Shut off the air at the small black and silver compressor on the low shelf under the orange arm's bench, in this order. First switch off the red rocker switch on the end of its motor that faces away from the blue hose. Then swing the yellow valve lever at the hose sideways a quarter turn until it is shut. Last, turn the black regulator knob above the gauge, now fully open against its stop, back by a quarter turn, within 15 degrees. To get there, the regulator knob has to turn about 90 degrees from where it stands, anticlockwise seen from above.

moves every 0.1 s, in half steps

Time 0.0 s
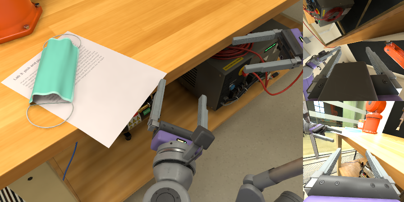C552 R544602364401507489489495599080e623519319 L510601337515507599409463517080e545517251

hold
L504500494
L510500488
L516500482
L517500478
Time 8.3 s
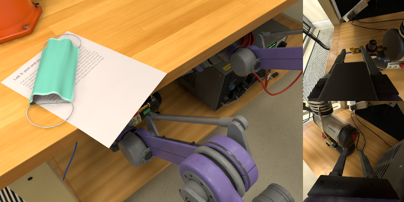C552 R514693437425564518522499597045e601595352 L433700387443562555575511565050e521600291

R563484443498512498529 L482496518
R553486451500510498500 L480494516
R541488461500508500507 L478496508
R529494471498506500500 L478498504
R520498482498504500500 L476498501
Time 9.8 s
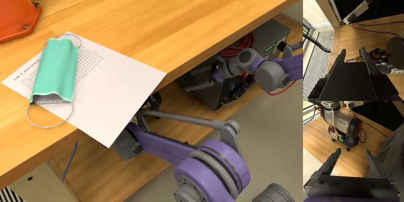C552 R528690424427564525532500595080e605579345 L428697390445562556577510563050e519602291

L540474491504528496500
L540484499504534494500
L540494513504538492500
L539502523504538492500
L533506523504534494493
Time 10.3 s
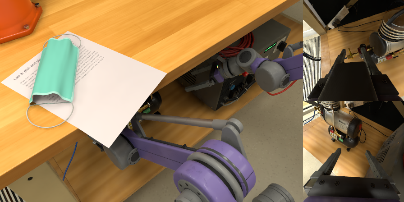C552 R528690424427564525532500595080e605579345 L439693392469562572593504537050e518597287

L526506519502528496500
L522504515502522496486
L516504510502516496500
L510502506502510498500
hold
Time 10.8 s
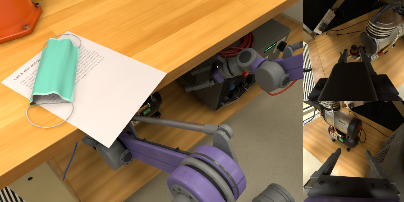C552 R528690424427564525532500595080e605579345 L444694395485561577598500520036e516600287

hold
hold
hold
L498512512500500500497
L496522522
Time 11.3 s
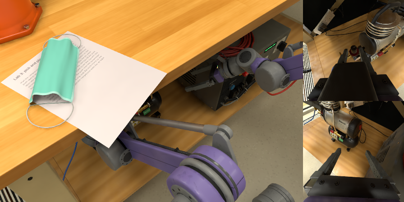C552 R528690424427564525532500595080e605579345 L444695396485561578598500519036e515602288

L497522524
L498516518
L498510510
hold
hold
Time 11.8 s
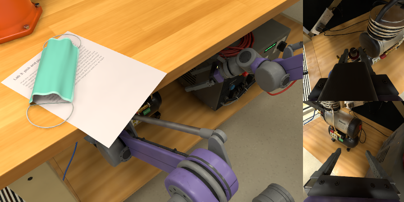C552 R528690424427564525532500595080e605579345 L443699400485561578598500519033e515608290

L500498498500500500481
hold
L500500500
hold
hold
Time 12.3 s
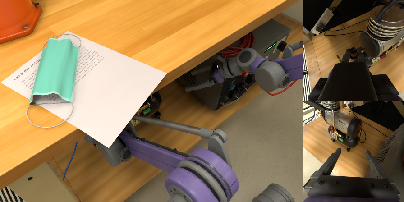C552 R528690424427564525532500595080e605579345 L443699400485561578598500519022e515607289

hold
hold
L500500500500500500490
hold
hold
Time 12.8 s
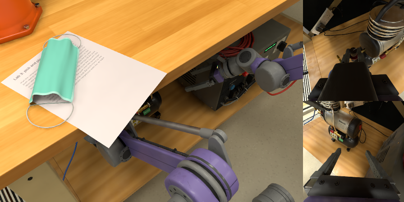C552 R528690424427564525532500595080e605579345 L443699400485561578598500519022e515607289

hold
hold
L498502500498486500500
L498502500498472500500
L498502500498464500500
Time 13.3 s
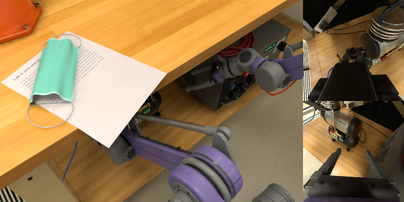C552 R528689424427564525532500595080e605579345 L443699400477562575596500529022e517605290

L498502500500462500500
L498502500500462500500
L498502500500466500500
L498502500500468500500
L498502500500468500500
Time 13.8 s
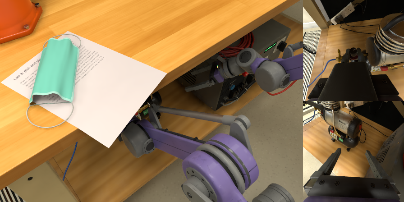C552 R528690424427564525532500595080e605579345 L442699400453562563580500560022e523602294

L500502500500466500500
L500502500500466500500
L500502500500468500500
L500502500500472500515
L500502500500484500511
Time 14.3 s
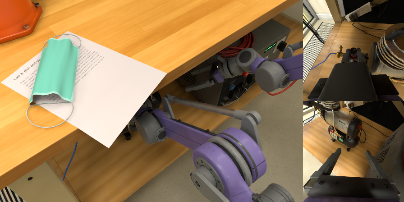C552 R528690424427564525532500595080e605579345 L442699399436561545557500582022e527604298

hold
hold
L502500502500502500500
L502500502500516500500
L502500502498532500500
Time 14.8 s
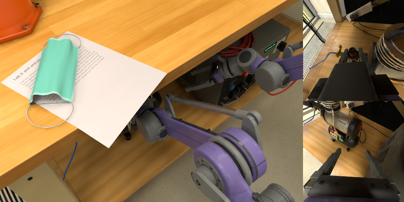C552 R528690424427564525532500595080e605579345 L442699400436562546558500582033e527604298

L500500500500538500500
L500500502500542500500
L500500500500542500500
L502500500500542500500
L504500502500546500500
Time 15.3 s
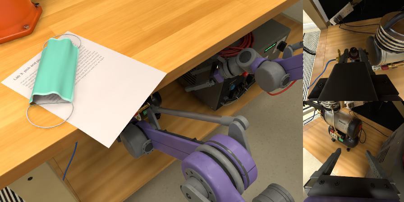C552 R528690424427564525532500595080e605579345 L443699400459562567585500552033e521602293

L504500504500548500500
L504498504500544500500
L504498502502538500481
L502498500502524500500
hold
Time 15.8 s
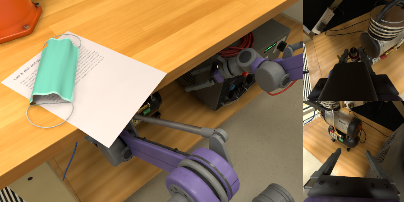C552 R528690424427564525532500595080e605579345 L443699400483561577598500521033e515607290

hold
hold
hold
L500502500500498500500
L500502500500486500490
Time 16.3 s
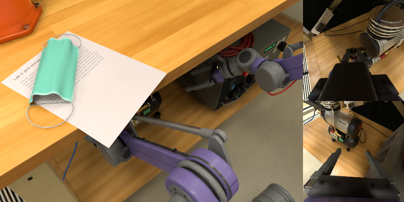C552 R528690424427564525532500595080e605579345 L443699400484561577598500519021e515607290

L498502500500474500500
L498502498498466500500
L498502498498460500500
L498502498500462500500
L498502498500466500500
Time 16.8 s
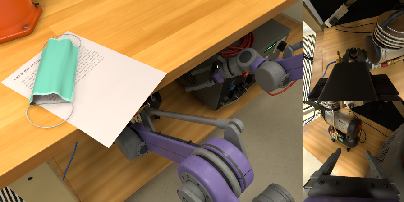C552 R528690424427564525532500595080e605579345 L443699400461562568587500550021e520602293

L500502498500468500500
L500502498500468500500
L500502498500466500500
L500502498500466500500
L500502498500468500500
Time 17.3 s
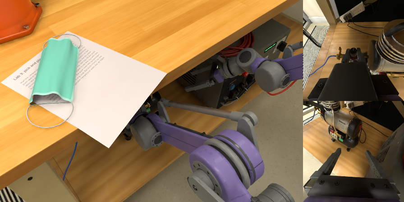C552 R528690424427564525532500595080e605579345 L442699400441562553567500575021e526603297

L500502500500472500500
L502502500500482500500
hold
hold
hold
